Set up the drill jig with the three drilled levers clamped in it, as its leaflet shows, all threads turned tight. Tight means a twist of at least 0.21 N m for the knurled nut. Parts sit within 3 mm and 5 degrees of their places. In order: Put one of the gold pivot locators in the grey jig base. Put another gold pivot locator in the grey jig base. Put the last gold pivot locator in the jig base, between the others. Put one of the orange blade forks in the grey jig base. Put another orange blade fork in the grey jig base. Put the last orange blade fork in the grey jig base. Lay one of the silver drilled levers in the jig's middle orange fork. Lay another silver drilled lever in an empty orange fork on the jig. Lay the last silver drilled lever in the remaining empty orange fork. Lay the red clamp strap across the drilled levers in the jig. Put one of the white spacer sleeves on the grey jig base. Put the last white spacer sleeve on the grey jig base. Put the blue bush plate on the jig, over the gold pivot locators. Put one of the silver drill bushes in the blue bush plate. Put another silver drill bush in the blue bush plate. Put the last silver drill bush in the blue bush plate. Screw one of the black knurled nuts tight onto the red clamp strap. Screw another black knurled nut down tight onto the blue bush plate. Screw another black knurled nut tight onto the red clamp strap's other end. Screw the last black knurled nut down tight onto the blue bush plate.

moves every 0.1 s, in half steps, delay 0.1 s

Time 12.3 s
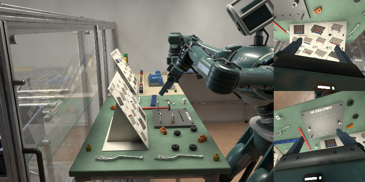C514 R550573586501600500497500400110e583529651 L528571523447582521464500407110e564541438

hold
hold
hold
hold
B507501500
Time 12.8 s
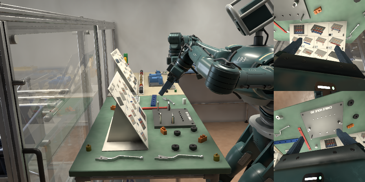C514 R550573586501600500497500400110e583529652 L528571523447582521463500407110e564541438

B521503500
B537504499
B548505499
B551506499
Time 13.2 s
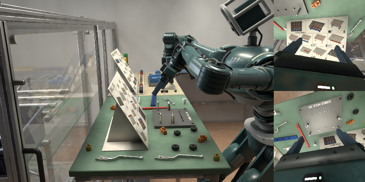C514 R540573585500600500497500400110e576529651 L518571522447582521463500407110e556541437

B546505500
B534504500
B517502500
hold
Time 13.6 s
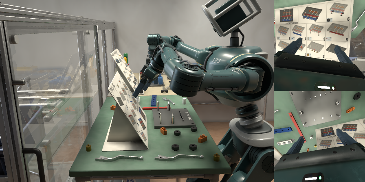C514 R521573583501600500497500400110e557529649 L500572521447582521463500407110e537541435

hold
hold
hold
hold
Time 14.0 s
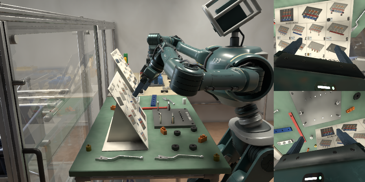C514 R522573583501600500497500400110e556529649 L501571521447582521463500407110e536541435

hold
R503500509500510500500 L500502492499504499460
R507500519500520500500 L499506479499510496460
R513498534500524500500 L496510462497512494460
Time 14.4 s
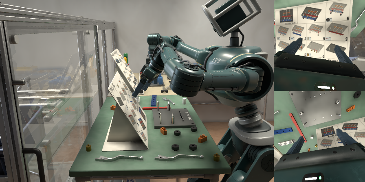C514 R523573584501600500492500400110e557529649 L501572520448583522461500408105e536542435

R517498550500524500500 L493512446497512494460
R524498568500524500500 L489514428497512494460
R528498581501524501500 L488518412496512493464
R534504590501524501500 L484518402496510493500
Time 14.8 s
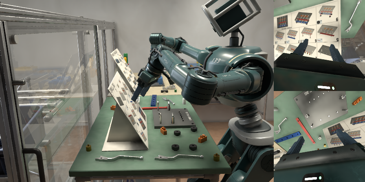C514 R527573596500600500475500403110e565532656 L499574507454585525453500412069e543545425

R534512593500524500500 L477518398497510494500
R532524594501524499500 L467518399497512494500
R532534591501524499500 L459522400496512493500e549506467
R529548585501524499500 L447528410496512496500
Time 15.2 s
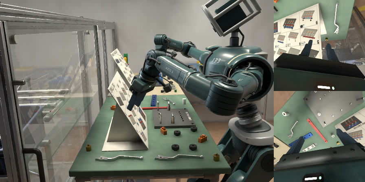C514 R534576615500600500459500409110e582540665 L493578486460588527446501416046e557549413

R528558578500524500500 L435534424496510496500
R524568571503524500500 L423546443494510494500
R521572563503524500500 L417554460494512494500
R515554541500520500500 L413560481496512496500
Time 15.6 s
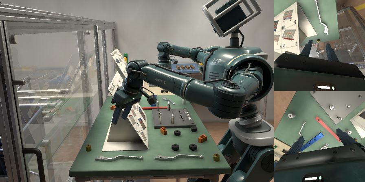C514 R540589631500600500443500418110e600550669 L478586471466590527440501420046e558551412

R508532523500514500500 L411564500496512496500
R503512509 L413566520494512497500
R500504503 L417564535494510497500
L427556554494510497500
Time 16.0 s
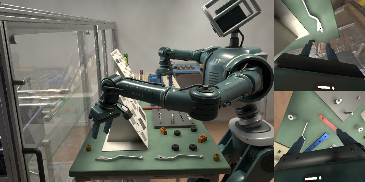C514 R541595635500600500436500423110e607553669 L460600472471592527433501426046e546556422

L436548567494512497500e435508591
L449538571494512497500
L463526569494512497500
L479518562494510497500
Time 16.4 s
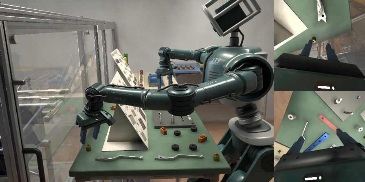C514 R541595635500600500437500423110e607552669 L448609485476594526427501432046e533558440

L486510552494510497500
L492510535496508499500
L497512523496506499500
L500512511499504499500
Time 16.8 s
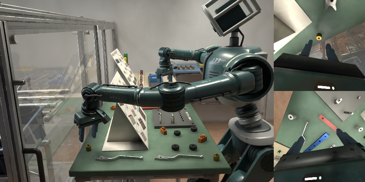C514 R541595635500600500437500423110e607552669 L446612494480595524422500437046e527559452

L499506504
hold
L500500500
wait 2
L501508501
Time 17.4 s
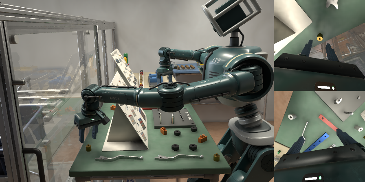C514 R541595635500600500437500423110e607552669 L446613495481595524422500438046e527560454

L501518501
L501532501
L500540500
L500538500
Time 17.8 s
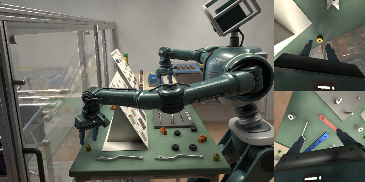C514 R541595635500600500437500423110e607552669 L446616495481595524422500438046e527561454

L500528500
L500518500
L500510500
hold
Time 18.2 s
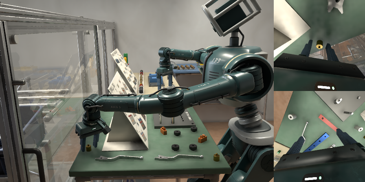C514 R541595635500600500437500423110e607552669 L446623495481595525422500438046e527565455

hold
hold
L500500500500500500460
L500500500500500500460
L500500500500500500460
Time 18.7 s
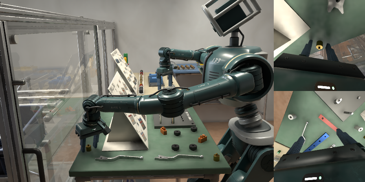C514 R541595635500600500437500423110e607552669 L446623495481595525422500438041e527565455

L500500500500500500463
hold
hold
hold
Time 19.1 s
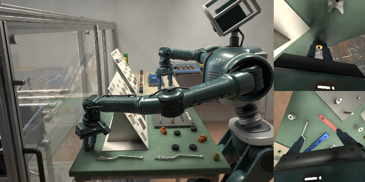C514 R541595635500600500437500423110e607552669 L446623495481595524422500438021e527565455

hold
L500494497
L500486494
L505478482
L513478465
L526478447e521484435
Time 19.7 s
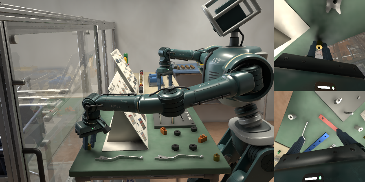C514 R541595635500600500437500423110e607552669 L446621493481595524422500438021e528564454

L544476433
L562472429500502500500
L576468435500508500500
L587468447501512499500
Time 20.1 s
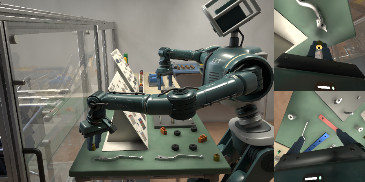C514 R541595635500600500437500423110e607553669 L455616480480595524421499438021e535561437

L596466458500514497500
L601466472500514497500
L605466488501514499500
L606466506500514500500e566482448
